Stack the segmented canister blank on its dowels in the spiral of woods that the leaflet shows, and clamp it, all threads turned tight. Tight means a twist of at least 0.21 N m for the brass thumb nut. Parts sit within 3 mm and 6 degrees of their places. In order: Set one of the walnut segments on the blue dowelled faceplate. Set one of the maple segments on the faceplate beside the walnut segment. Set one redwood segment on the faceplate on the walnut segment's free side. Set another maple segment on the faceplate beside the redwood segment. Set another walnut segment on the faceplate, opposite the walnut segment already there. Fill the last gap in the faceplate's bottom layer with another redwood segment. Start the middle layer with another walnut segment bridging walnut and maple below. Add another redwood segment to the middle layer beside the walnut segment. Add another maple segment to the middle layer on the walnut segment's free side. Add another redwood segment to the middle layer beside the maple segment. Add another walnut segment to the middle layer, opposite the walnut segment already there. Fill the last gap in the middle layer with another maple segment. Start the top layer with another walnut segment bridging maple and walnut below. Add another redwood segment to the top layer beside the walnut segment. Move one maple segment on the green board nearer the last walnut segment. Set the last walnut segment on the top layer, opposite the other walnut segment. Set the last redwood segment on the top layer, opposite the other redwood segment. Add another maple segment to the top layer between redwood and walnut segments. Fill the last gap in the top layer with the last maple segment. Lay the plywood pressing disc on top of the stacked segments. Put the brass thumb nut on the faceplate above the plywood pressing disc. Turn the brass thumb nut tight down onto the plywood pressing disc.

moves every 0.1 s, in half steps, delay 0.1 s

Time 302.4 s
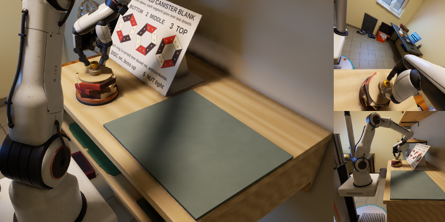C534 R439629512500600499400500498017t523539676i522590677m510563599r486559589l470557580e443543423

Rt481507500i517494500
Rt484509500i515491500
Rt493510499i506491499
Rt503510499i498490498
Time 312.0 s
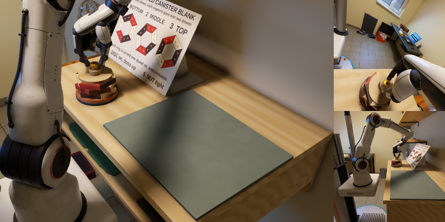C534 R439630512500600499400500498014t524540677i522589678m509563599r486559589l470557580e443543423

Rt487501500i512499500
Rt482507500i517494500
Rt484509500i515491500
Rt493510499i506491499
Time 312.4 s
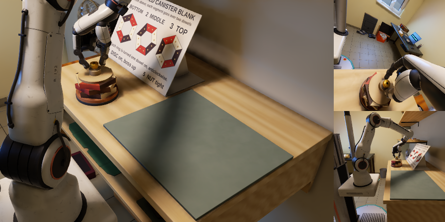C534 R439630512500600499400500498009t505544677i540585678m509563599r486559589l470557580e443543423

Rt503510499i498490498
Rt509511499i494489497
Rt510506500i494491498
hold
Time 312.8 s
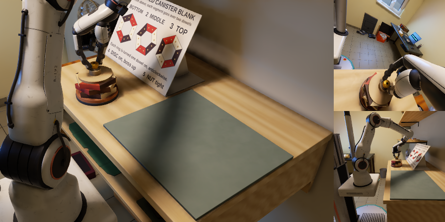C534 R439630512500600498400500498000t506551676i540579678m509563599r486559589l470557580e443543423

Rt509505499i494493497
Rt511505498i493493496
Rt512505498i492493496
Rt513506498i492493496
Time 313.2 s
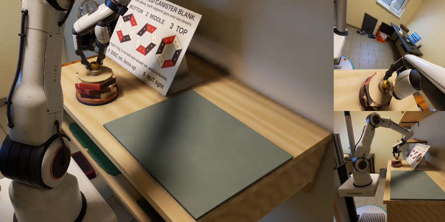C534 R439630512500600498400500498004t509548676i535583678m509563599r486559589l470557580e443543423

Rt513507497i492492496
Rt512509497i493491496
Rt511510497i496490497
Rt506499500i498501500
